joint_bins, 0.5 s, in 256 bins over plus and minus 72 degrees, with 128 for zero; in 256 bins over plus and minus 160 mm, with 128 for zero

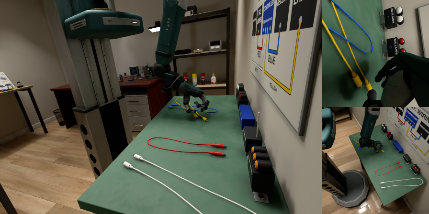R joints -13 85 115 -67 -45, 454 79 31, 38 -35 -86, 67 74 0, 10, tips 18 29 107, 17 65 108, 6 43 74. Torso joints 936. Base. Camera 716 -506 298, -58 75 -33, 81 57 -12

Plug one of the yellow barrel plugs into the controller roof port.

129 135 113 136 128 16 128 130 128 128 124 128 128 128 128 128 128 128 128
